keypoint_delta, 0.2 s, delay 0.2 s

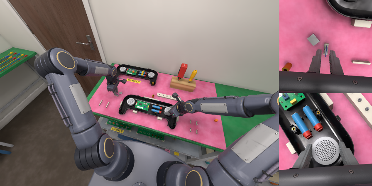R 205 664 352, -33 88 35, 72 0 69, 57. L -186 659 507, 0 100 0, -27 0 -96, 17. Base. Camera 716, 0 80 61, 100 0 0

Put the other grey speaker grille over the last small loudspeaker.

R508510493493487522477487507 L500500500 B500500500
